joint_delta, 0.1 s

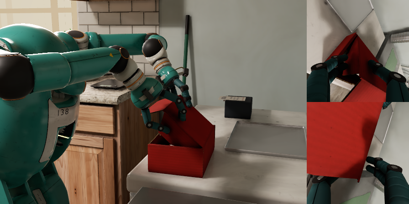R joints 84 65 -63 122 59 -64 55, 526 -97 147, 57 31 -76, 67 36 65, 38, tips 0 -29 146, 12 27 147, -12 27 147. L joints 85 64 -64 123 -122 66 37, 518 89 144, 56 -31 -77, 48 -63 61, 47, tips 0 33 145, 12 -31 146, -12 -31 147. Torso joints 463. Base. Camera 774 -1059 435, -29 93 -23, 95 30 -1

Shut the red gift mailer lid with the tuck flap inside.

R514508509498532478510499t500500500i500499500m500500500 L501498499497502502498497t500497500i500500500m500502500 B500500500
